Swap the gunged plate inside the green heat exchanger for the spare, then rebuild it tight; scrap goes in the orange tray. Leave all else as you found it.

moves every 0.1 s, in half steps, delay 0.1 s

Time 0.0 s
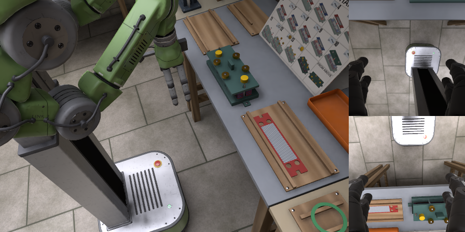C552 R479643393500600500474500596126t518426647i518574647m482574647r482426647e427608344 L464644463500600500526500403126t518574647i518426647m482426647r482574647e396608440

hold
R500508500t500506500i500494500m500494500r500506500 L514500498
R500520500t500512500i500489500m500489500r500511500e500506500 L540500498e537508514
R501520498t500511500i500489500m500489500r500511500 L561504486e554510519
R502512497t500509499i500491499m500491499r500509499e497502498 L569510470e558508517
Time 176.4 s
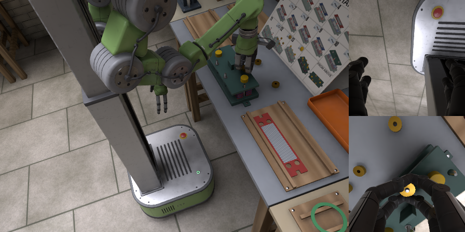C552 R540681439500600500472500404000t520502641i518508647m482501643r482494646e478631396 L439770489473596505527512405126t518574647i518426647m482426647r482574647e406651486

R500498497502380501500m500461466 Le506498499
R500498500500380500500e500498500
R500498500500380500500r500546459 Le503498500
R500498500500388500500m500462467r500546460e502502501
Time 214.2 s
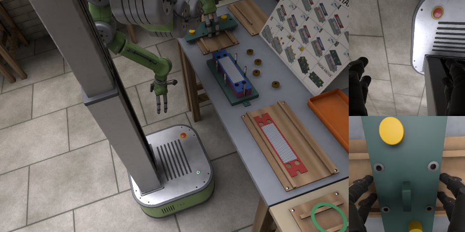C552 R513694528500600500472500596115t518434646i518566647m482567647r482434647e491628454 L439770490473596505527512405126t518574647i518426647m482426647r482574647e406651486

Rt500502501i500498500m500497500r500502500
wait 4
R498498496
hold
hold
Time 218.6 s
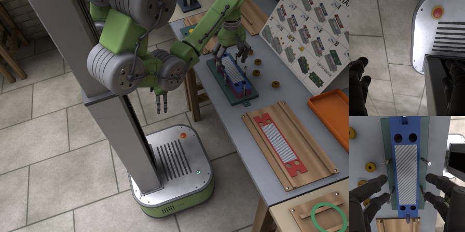C552 R528677446500600500404500472064t518460647i518540647m482539647r482460647e474631394 L439770489473596505527512405126t518574647i518426647m482426647r482574647e406651486

R500548500
R500532500
R498516499
hold
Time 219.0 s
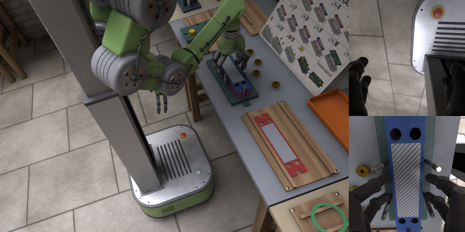C552 R528686446500600500404500472064t518460647i518540647m482539647r482460647e473636393 L439770489473596505527512405126t518574647i518426647m482426647r482574647e406651486

hold
Rt500503500i500497500m500497500r500503500
Rt500505500i500495500m500495500r500505500
Rt500505500i500495500m500495500
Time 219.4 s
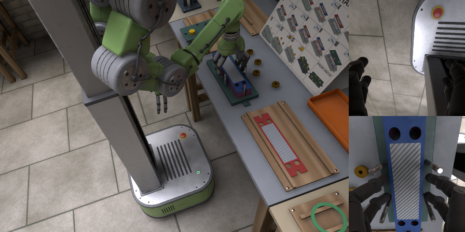C552 R528687446500600500404500472059t518463647i518538647m482537647r482462647e473636393 L439770489473596505527512405126t518574647i518426647m482426647r482574647e406651486

Rt500505500i500495500m500495500r500505500
Rt500505500i500495500m500495500r500505500
Rt501500500i500499500m500499500r500505500
Rt500506499i500491498m500491498r500509498
Rt500513497i500481495m500481495r500519495
Rt500519495i500473492m500473492r500526492
Ri500474493
hold
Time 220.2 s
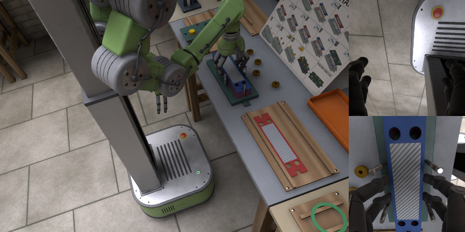C552 R528687446500600500404500472050t519467646i518533646m482533646r482467646e473636393 L439770489473596505527512405126t518574647i518426647m482426647r482574647e406651486

hold
R501486498
R501468498
R500450500
R499442502
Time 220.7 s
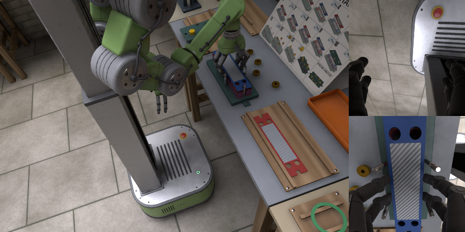C552 R528684446500600500404500472050t519467646i518533646m482533646r482467646e473635393 L439770489473596505527512405126t518574647i518426647m482426647r482574647e406651486

R499446507500506500500
R498460519500516500500
R494478544500536500500
R492492569500556500500
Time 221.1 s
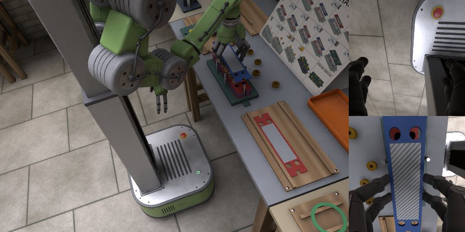C552 R528673448500600500403501477050t519467646i518533646m482533646r482467646e475631395 L439770489473596505527512405126t518574647i518426647m482426647r482574647e406651486

R489498595502578501500e539508558
R485500615502594501500e541500572
R483500623500602500500e539502583 Le501500498
R483502623501604498500e536510591 Le504498498
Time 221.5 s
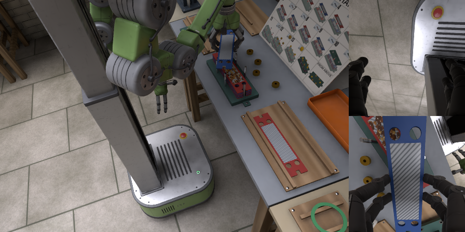C552 R525673469500600499407500538050t519467646i518533646m482533646r482467646e484632411 L439770489473596505527512405126t518574647i518426647m482426647r482574647e406651486

R485512620504600498500e529518590 Le504498501
R484530612504594498500e524524584 Le503500502
R487546589504576501500
R491558564504554501500
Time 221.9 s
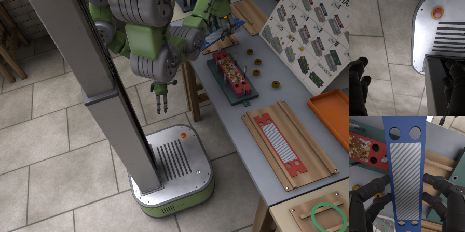C552 R522676491500600498447502585050t519467646i518533646m482533646r482467646e489634426 L439770490473596505527513405126t518574647i518426647m482426647r482574647e406651487

R496564535504530498500
R497562513504512498500
R498550499
R501532496
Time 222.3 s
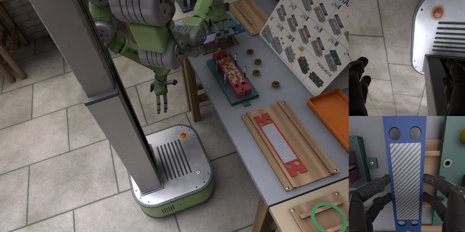C552 R521688501500600499471501596050t519467646i518533646m482533646r482467646e490639432 L439770490473596505527512405126t518574647i518426647m482426647r482574647e407650487

R501520496503500500500
R500514497t500513497i500481496m500481496r500519496
Rt500505499i500493499m500493499r500507499
R500502497t500499500i500501500m500501500r500499500
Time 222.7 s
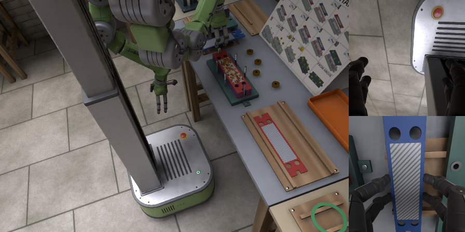C552 R521694501500600500472500596050t519467646i518533646m482533646r482467646e489641431 L439770490473596505527512405126t518574647i518426647m482426647r482574647e407651486

Rt500499500i500501500m500501500r500499500
Rt500498500i500501500m500501500r500498500
Rt500498500i500502500m500502500r500498500
Rt500496500i500503500m500503500r500497500
Rt500497500
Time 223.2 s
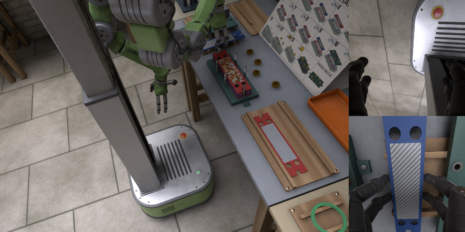C552 R521694501500600500472500596056t519464646i518536646m482536646r482464647e489641431 L439770490473596505527512405126t518574647i518426647m482426647r482574647e407651486

Rr500498500
Rr500498500
Ri500501500m500501500
Rr500499500
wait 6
R500486497
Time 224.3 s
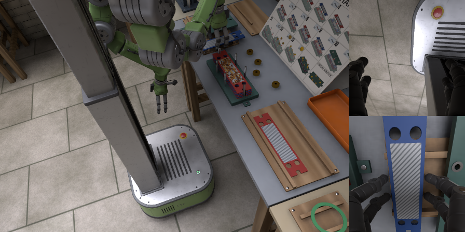C552 R521694501500600500472500596061t519461646i518538646m482539646r482461647e489641431 L439770490473596505527512405126t518574647i518426647m482426647r482574647e407651486

R500470497t500499500i500502500m500501500r500499500
R499446494500498500500
R500426490500494500500i500501500
R504420472500478500500
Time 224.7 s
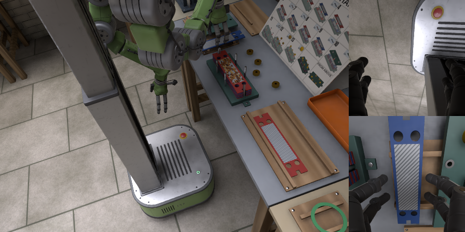C552 R521686500500600500470500596063t519460646i518540646m482539646r482461647e489640431 L439770490473596505527512405126t518574647i518426647m482426647r482574647e407651486

R505426451499460502500
R507448422497438500500
R511468400497420500500
R514488384497408500500
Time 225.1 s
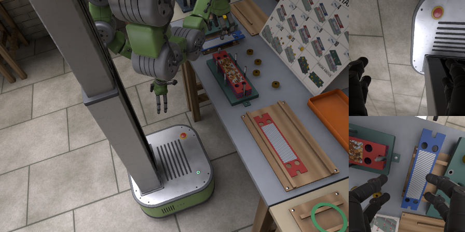C552 R522673488500600501440500580063t519460646i518540646m482539646r482461647e489635425 L439770490473596505527512405126t518574647i518426647m482426647r482574647e407651486

R516496378497402500500
R514500374497398500500
R513500379497400500500
R512502393497412500500
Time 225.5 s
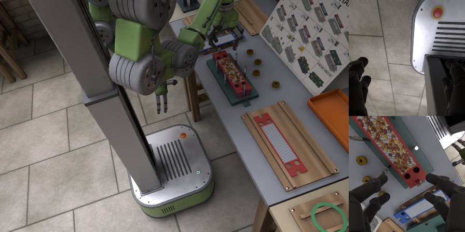C552 R525672463500600501403500523063t519460646i518540646m482539646r482460647e482632406 L439770489473596505527512405126t518574647i518426647m482426647r482574647e407651486

R511504410496426499500e467490452
R509510436496446499500e476502469
R505514461497466500500e483506482
R502510481498484499500e492504491
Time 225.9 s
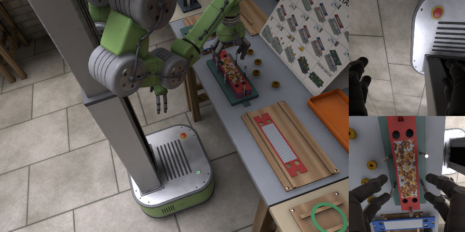C552 R527673447500600501403500476063t519460646i518540646m482539646r482460647e475630395 L439770489473596505527512405126t518574647i518426647m482426647r482574647e406651486

R501504493e497500498
Re500500500
hold
R500502500
R500512500
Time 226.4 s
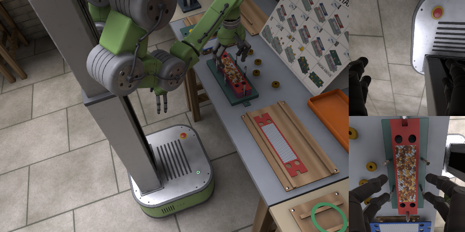C552 R528674446500600500404501472063t519460646i518540646m482539646r482460647e474631394 L439770489473596505527512405126t518574647i518426647m482426647r482574647e406651486

R500526500
R501544498
R501556498
R500552500
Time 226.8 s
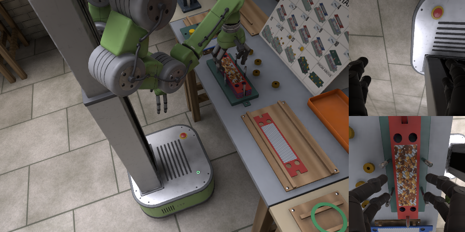C552 R528679446500600500404500472063t519460646i518540646m482539646r482460647e473634393 L439770489473596505527512405126t518574647i518426647m482426647r482574647e406651486

R500536500
R498516499
hold
hold
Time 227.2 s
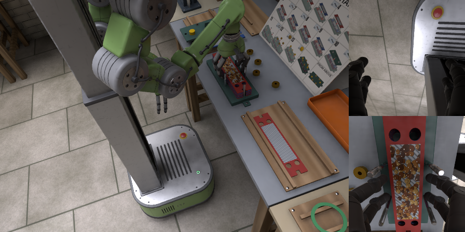C552 R528688446500600500404500472063t519460646i518540646m482539646r482460647e473638393 L439770489473596505527512405126t518574647i518426647m482426647r482574647e406651486

R500500500t500503500i500497500m500497500r500503500
Rt500505500i500495500m500495500r500505500
Rr500505500
Rt500505500i500495500m500495500r500505500
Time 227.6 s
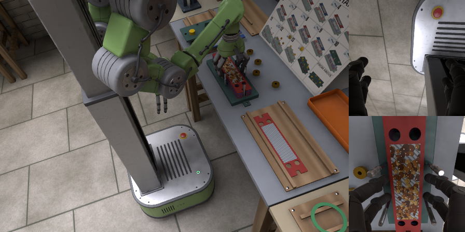C552 R528688446501600500404501472057t519464646i518537646m482536646r482463647e473638393 L439770489473596505527512405126t518574647i518426647m482426647r482574647e406651486

Rt500505500i500495500m500495500r500505500
Rt500499500i500495500m500500501r500501500
Rt500506499i500491499m500491499r500509499
Rt500513497i500482496m500481496r500519496
Rt500519495i500475493m500473492r500527492
Ri500475493
Rm500475493
hold
Rr500525493
R498498499
R498486499
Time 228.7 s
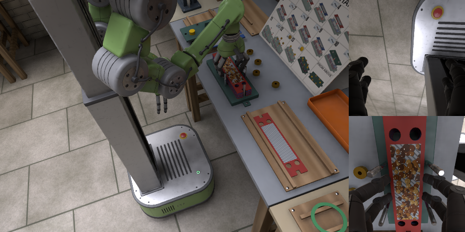C552 R528688446501600500404501472050t519467646i518533646m482533646r482467646e473638393 L439770489473596505527512405126t518574647i518426647m482426647r482574647e406651486

R500472500
R501452498
R500442497499500502500
R502442497
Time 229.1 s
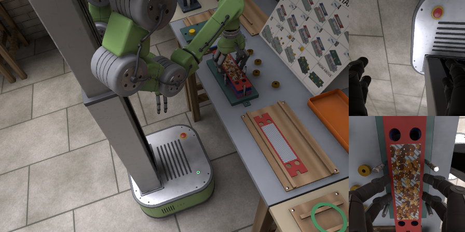C552 R528682446501600500404501472050t519467646i518533646m482533646r482467646e473636393 L439770489473596505527512405126t518574647i518426647m482426647r482574647e406651486

R509452492
R527470478
R545488461
R566498445e519502507 Le500498500
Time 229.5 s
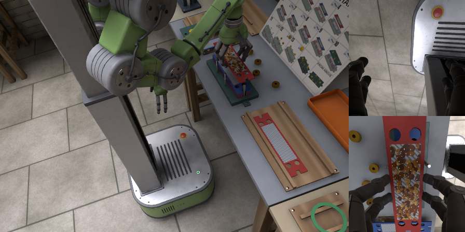C552 R530672443500600500404500472050t519467646i518533646m482533646r482467646e475630394 L439770489473596505527512405126t518574647i518426647m482426647r482574647e406651486

R583500432
R592500424
R595500419
R595498419
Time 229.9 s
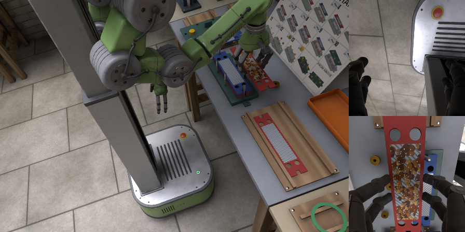C552 R549672428499600500404499472050t519467646i518533646m482533646r482467646e483629397 L439770489473596505527512405126t518574647i518426647m482426647r482574647e406651486

R595498419
R595498419
R595498419
R595498419
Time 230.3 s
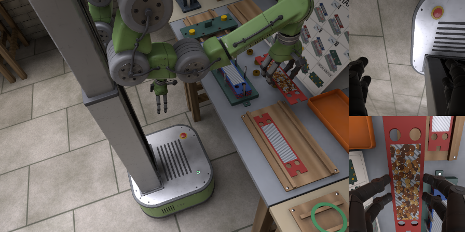C552 R566672413499600500404499472050t519467646i518533646m482533646r482467646e494627397 L439770489473596505527512405126t518574647i518426647m482426647r482574647e406651486

R596498418
R596498418
R596502422500500497500
R597514421
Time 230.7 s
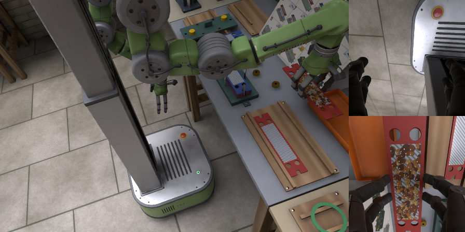C552 R589673394499600500404499472050t519467646i518533646m482533646r482467646e516623392 L439770489473596505527512405126t518574647i518426647m482426647r482574647e406651486

R594528421
R582544430
R570552443
R549544460
